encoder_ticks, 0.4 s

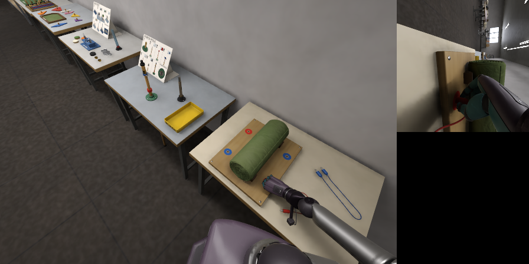R joints 82 96 49 112 -28 7 -150, 462 -44 39, 70 2 -71, -2 100 0, 1, tips 15 37 124, 15 62 125, 7 45 63, -10 43 56, -22 42 51. Torso joints 796. Base. Camera 11 179 895, 58 22 -79, 36 -93 0
2984,3141,2608,3322,1727,2132,345,1,15,37,124,15,62,125,7,45,63,-10,43,56,-22,42,51,796,0,0,2048

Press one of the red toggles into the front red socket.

2981,3133,2606,3330,1728,2124,350,0,18,65,110,21,32,111,7,45,63,-10,43,56,-22,42,50,796,0,0,2048
